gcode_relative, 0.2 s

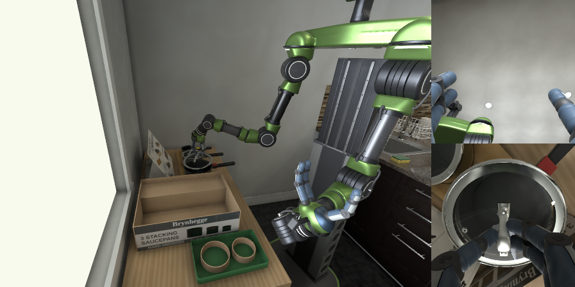R 473 -527 197, 0 0 -100, -60 80 0, 10, tips 0 -14 147, 12 12 147, -12 13 148. L 504 300 516, 0 0 100, 0 100 0, 112, tips 0 65 145, 12 -64 146, -12 -64 146. Base. Camera 923 515 768, -44 -80 -40, -88 47 3

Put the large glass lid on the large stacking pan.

T1 G91 G1 X-2.7 Y-2.1 Z-19.7 A0.0 B0.0 C0.0 S0.0
T2 G91 G1 X0.0 Y0.0 Z0.0 A0.0 B0.0 C0.0 S111.7
